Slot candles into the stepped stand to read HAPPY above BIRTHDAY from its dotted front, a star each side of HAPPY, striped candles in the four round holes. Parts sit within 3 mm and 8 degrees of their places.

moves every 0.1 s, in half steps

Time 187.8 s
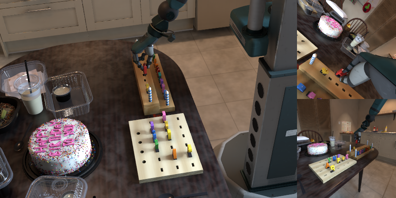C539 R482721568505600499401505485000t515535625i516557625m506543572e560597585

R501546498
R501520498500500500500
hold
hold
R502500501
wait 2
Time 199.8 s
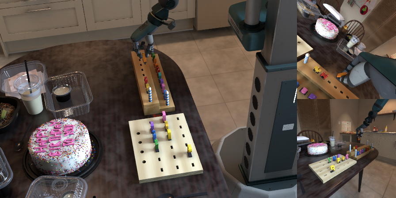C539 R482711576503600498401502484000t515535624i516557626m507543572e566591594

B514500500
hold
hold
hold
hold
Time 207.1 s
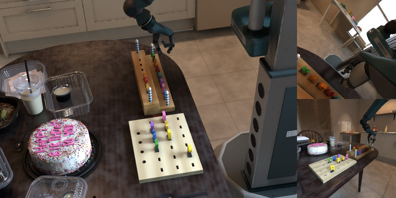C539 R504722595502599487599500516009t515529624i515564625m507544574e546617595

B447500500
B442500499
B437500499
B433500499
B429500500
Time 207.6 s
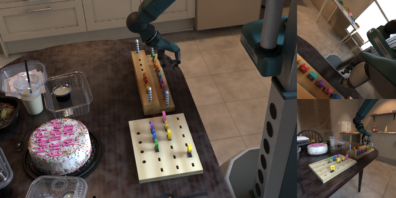C539 R508722564502599488599500515009t515529624i515564625m507544574e550617565

B427500500
B426500500
B426500500
B425500500
B426500499
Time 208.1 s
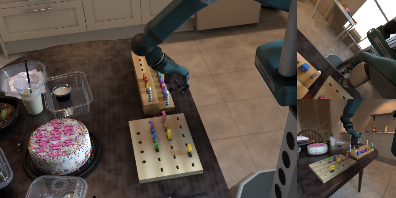C539 R513722530502599488599500515009t515529624i515564625m507544574e555617527

B429500499
B433500499
B437500500
B442500500
B446500500
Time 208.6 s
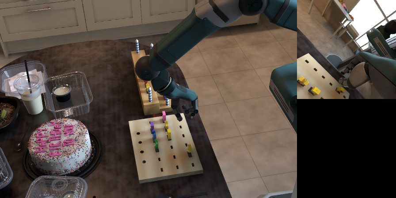C539 R518722493502599488599500515009t515529624i515564625m507544574e560617493

B453500500
B460500500
B468500500
B475500500
B483500500
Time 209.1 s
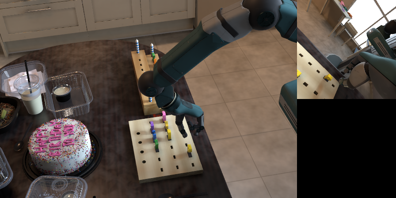C539 R520722475502599488599500515009t515529624i515564625m507544574e563617474

B492500500
hold
hold
R500520509498500499500
R499542517496500500500
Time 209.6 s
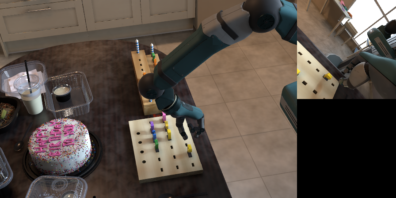C539 R520725475502599487599500515009t515529624i515564625m507544574e563618472

R497568521496500500500
R498580519496500500500
R499576511
R500558504
R500534500
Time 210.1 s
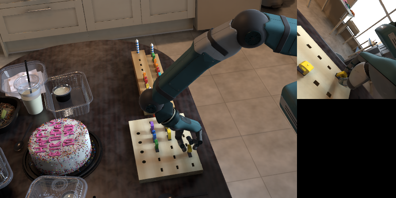C539 R520742479503599484599500515009t515529624i515564625m507544574e558630475

R501514498
R501504498
hold
hold
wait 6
R499500506498500499500
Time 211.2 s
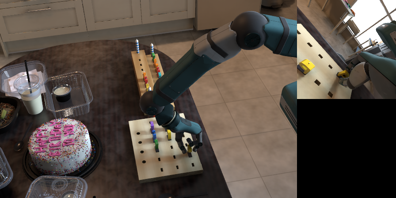C539 R520743478502599485599500515009t515529624i515564625m507544574e557632475

R499500513
R499500511498500499500
hold
hold
Rt500505500i500497501
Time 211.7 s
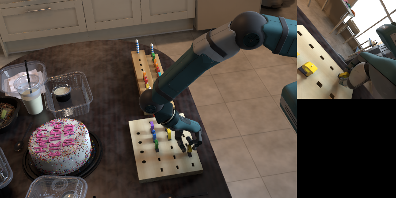C539 R520743480503599483599500515009t515529624i515564625m507544574e557632476

R503500499
Rt500505500i500496500
Rt500505500i501493500
Rt500505500
R500496500t500505500i501494500
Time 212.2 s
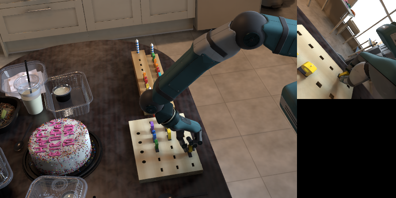C539 R520743480503599483599500515000t515536625i516558626m507544574e557632476

R500482500t500502499i500497499
R500464500m500500498
R502438501
R499418502496496503500m500500498
R495416502486484511500
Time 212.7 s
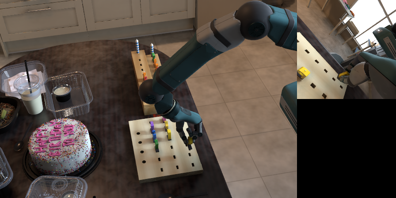C539 R520734480502599483599500516000t515535624i516557626m507544573e560623476

R491430505475466521500
R486458507466448530500
R481480509462436538500
R479490508465428541500
R478490505472424542500
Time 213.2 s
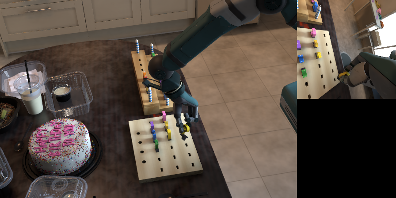C539 R515721481492588454576536554000t515535624i516557626m507544572e569607479

R478490505479422541500
R476490504483420541500
R474488503490418540500
R475488502496416538500
R476488500500416538500
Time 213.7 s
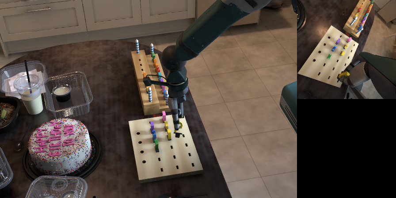C539 R509718481503579439507561579000t515535624i516557626m507544572e575600480

R476488500507416537500
R477488498513416535500
R477486498517416534500
R478488496522416533500
R478488494527418532500
